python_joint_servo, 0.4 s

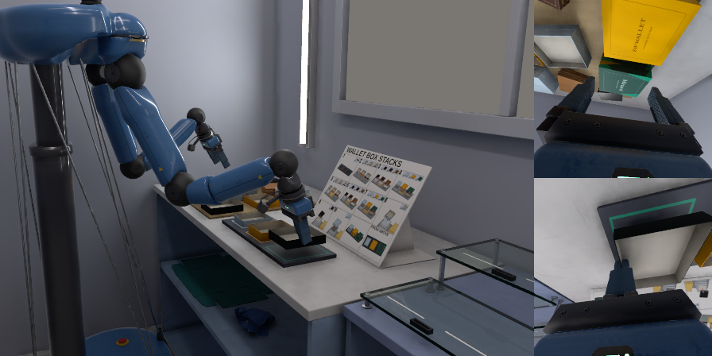R joints 48 23 92 14 -102 -44, 471 -570 65, 31 0 -95, 0 100 0, 1. L joints 6 9 121 1 -101 -2, 546 258 130, 48 3 -88, -6 100 0, 94. Torso joints 637. Base. Camera -195 -1681 513, 43 88 -21, 90 -44 1
right.servo_j([0.836, 0.396, 1.598, 0.241, -1.774, -0.763])
right.gripper.move(0.001)
left.servo_j([0.100, 0.158, 2.114, 0.019, -1.769, -0.035])
left.gripper.move(0.094)
torso.move(0.637)
base.move(0.000, 0.000, 0.000)

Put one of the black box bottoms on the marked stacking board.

right.servo_j([0.832, 0.387, 1.577, 0.240, -1.746, -0.775])
right.gripper.move(0.000)
left.servo_j([0.100, 0.158, 2.113, 0.020, -1.768, -0.035])
